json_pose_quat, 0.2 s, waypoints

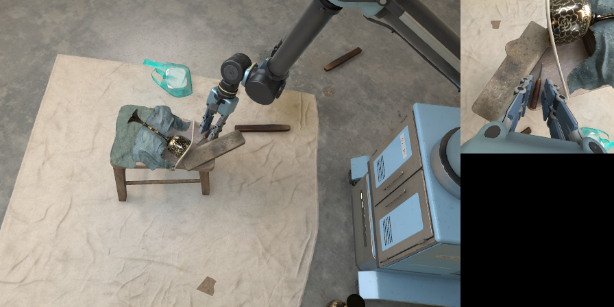R 936 -191 329, 25 35 -91, 82 -58 0, 26. Camera 899 481 1436, -3 -47 -88, -99 -9 8
{"arm": {"position": [0.936, -0.191, 0.329], "rotation": [0.099, -0.866, -0.450, -0.193], "gripper": 0.026}}

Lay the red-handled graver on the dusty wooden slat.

{"arm": {"position": [0.937, -0.190, 0.328], "gripper": 0.007}}
